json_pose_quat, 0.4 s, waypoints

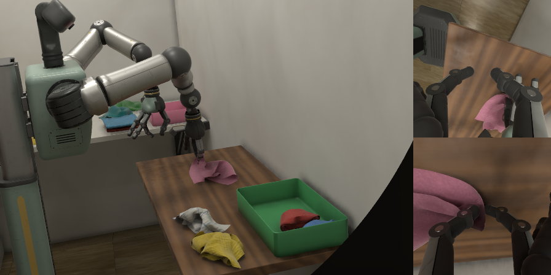R 526 111 32, 6 8 -100, 0 100 8, 4, tips 0 -12 144, 23 96 135, 0 10 146, -23 94 136. L 401 239 117, -1 0 -100, 99 17 -1, 25, tips 0 22 145, 23 -102 129, 0 -20 146, -23 -100 131. Base. Camera -3 -1859 686, 27 92 -27, 95 -30 -9
{"right": {"position": [0.526, 0.111, 0.032], "rotation": [0.028, 0.003, 0.999, 0.040], "gripper": 0.004, "thumb": [0.000, -0.012, 0.144], "index": [0.023, 0.096, 0.135], "middle": [0.000, 0.010, 0.146], "ring": [-0.023, 0.094, 0.136]}, "left": {"position": [0.401, 0.239, 0.117], "rotation": [0.002, -0.644, -0.765, 0.004], "gripper": 0.025, "thumb": [0.000, 0.022, 0.145], "index": [0.023, -0.102, 0.129], "middle": [0.000, -0.020, 0.146], "ring": [-0.023, -0.100, 0.131]}, "base": [0.000, 0.000, 0.000]}

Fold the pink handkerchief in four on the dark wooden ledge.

{"right": {"position": [0.526, 0.116, 0.033], "gripper": 0.022, "thumb": [0.000, -0.021, 0.145], "index": [0.023, 0.103, 0.130], "middle": [0.000, 0.019, 0.147], "ring": [-0.023, 0.100, 0.131]}, "left": {"gripper": 0.024, "middle": [0.000, -0.021, 0.146], "ring": [-0.023, -0.104, 0.128]}}
